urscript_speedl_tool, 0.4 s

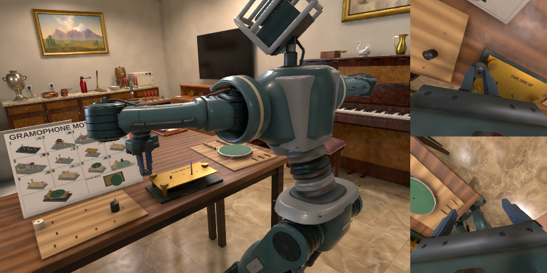R 391 297 1227, 0 100 0, 100 0 7, 101. L -240 370 884, 0 100 0, 68 1 74, 21. Base. Camera 1272, -2 28 96, 100 6 0

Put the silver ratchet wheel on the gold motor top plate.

speedl(in_tool([0.000, 0.000, 0.000, 0.00, 0.00, 0.00]), a=5) # right
rq_move(20) # right
speedl(in_tool([-0.063, 0.148, -0.001, -0.01, 0.01, 0.11]), a=5) # left
rq_move(214) # left
set_base([0.000, 0.000, 0.000])
